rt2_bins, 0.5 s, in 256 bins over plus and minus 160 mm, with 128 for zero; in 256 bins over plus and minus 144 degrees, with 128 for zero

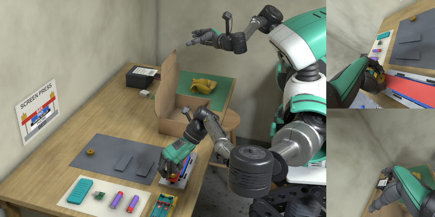R 506 -209 359, 95 3 -30, 4 -100 4, 96, tips 15 -12 123, 21 106 124, 4 106 125, -13 107 122, -28 104 102. L 440 254 60, -1 0 -100, -73 -68 1, 25, tips 15 -26 124, 24 -66 125, 7 -68 125, -10 -40 66, -21 -39 60. Base. Camera 210 1113 826, 26 -82 -51, -95 -31 2

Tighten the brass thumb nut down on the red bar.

0 128 128 128 128 128 128 0 128 128 128 128 128 128 128 128 128 128 128 128 128 128 128 128 128 128 128 128 128 244 130 109 122 127 137 125 127 135 124 128 128 126 129 128 125 128 128 128
